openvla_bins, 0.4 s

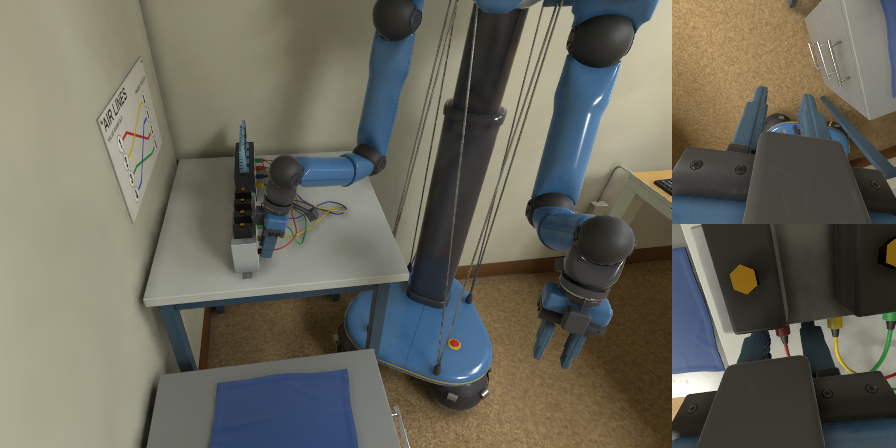R -177 59 1042, -29 78 55, -18 -61 77, 33. L 374 225 712, -13 90 41, -92 -27 29, 33. Base. Camera 745, 3 -79 -62

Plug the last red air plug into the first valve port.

145 100 119 126 130 144 89 128 128 128 128 128 128 91 128 128 128
